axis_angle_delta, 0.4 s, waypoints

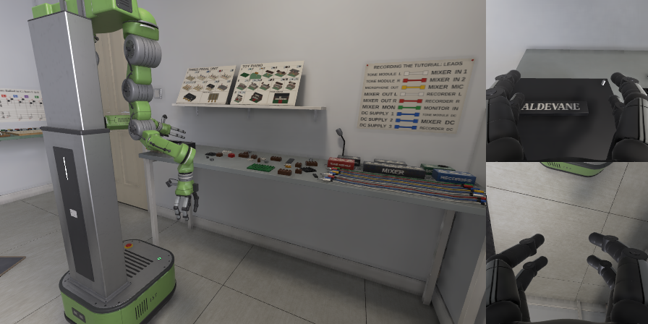R 35 -435 660, 0 0 -100, 98 22 0, 60, tips 18 -38 147, 18 38 147, -18 38 147, -18 -38 147. L 533 60 909, 92 -3 -38, -4 -100 0, 123, tips 18 68 147, 18 -71 147, -18 -72 146, -18 73 146. Base. Camera -655 -1023 1107, 88 42 -24, 44 -90 2

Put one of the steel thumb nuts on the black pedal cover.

right position: 0.0 0.0 0.0; rotation: 0.26 -0.97 0.02 0.1; thumb: 0.0 0.0 0.0; index: 0.0 0.0 0.0; middle: 0.0 0.0 0.0; ring: 0.0 0.0 0.0
left position: -1.7 -9.3 -0.8; rotation: 0.07 0.92 -0.38 9.3; gripper: 10.2; thumb: 0.0 -0.6 0.0; index: 0.0 1.8 0.0; middle: 0.0 1.8 0.1; ring: 0.0 -1.8 0.1
base: 0.0 0.0 0.0
